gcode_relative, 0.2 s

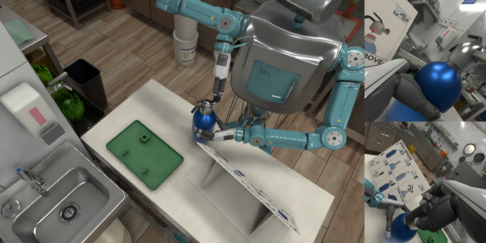R 389 -165 330, 8 3 -100, 98 19 8, 30, tips 14 24 125, 24 69 125, 6 70 125. L 428 -185 137, -33 -94 -12, -94 33 1, 94, tips 15 10 124, 21 -100 125, 4 -99 127. Camera 1001 -14 1030, -50 -24 -83, -46 89 2

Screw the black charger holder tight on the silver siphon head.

T1 G91 G1 X-0.3 Y-0.7 Z0.4 A-0.1 B0.4 C21.3 S31.3
T1 M100 (middle) 0.0 1.1 0.0
T2 G91 G1 X-0.1 Y0.0 Z0.0 A0.0 B0.0 C0.0 S79.5
